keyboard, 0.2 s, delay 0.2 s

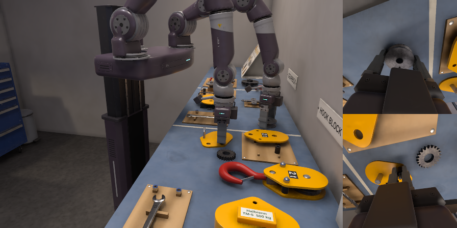R 168 375 783, 1 100 0, -26 0 -97, 15. L 388 387 958, 0 100 0, -65 0 -76, 76. Base. Camera 1301, -1 34 94, 100 2 0

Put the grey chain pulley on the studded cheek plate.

R> s1 z15 L> x13
